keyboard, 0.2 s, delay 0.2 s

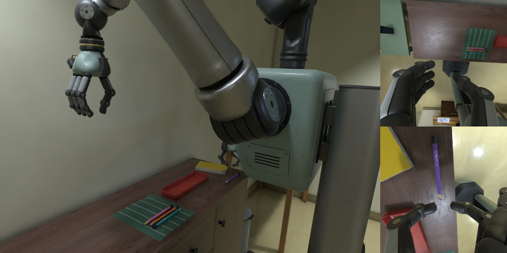R 240 468 1254, 10 99 -8, 80 -13 -59, 24, tips 0 -22 129, 23 103 129, 0 20 131, -23 102 129. L -251 104 659, 0 100 0, 57 0 82, 36, tips 0 28 145, 23 -26 147, 0 -26 147, -23 -26 147. Base. Camera 1359, 1 21 98, 100 -5 0

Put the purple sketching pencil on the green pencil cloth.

R> d6 f25 w8
